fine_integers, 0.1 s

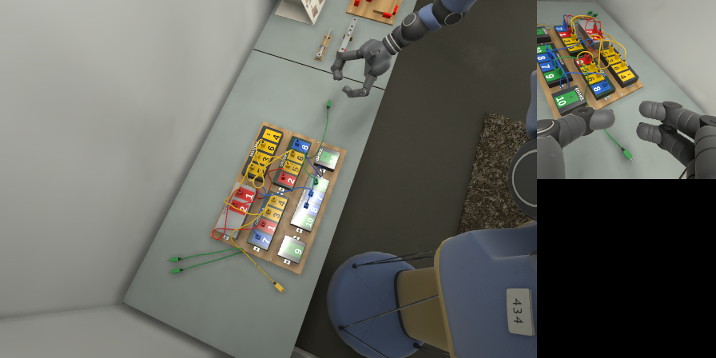R 296 -734 1093, 71 21 -67, 45 -87 20, 27, tips 0 -26 159, 15 25 160, -15 24 160. Base. Camera 506 -107 2005, 4 -32 -95, -100 3 -5
29587,-73432,109308,-27491,-7964,-12806,2734,0,-2562,15861,1517,2454,16007,-1517,2390,15980,0,0,0

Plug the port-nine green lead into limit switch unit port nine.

29605,-73559,108950,-27767,-8281,-12529,2732,0,-2558,15862,1517,2452,16015,-1517,2395,15972,3,4,1
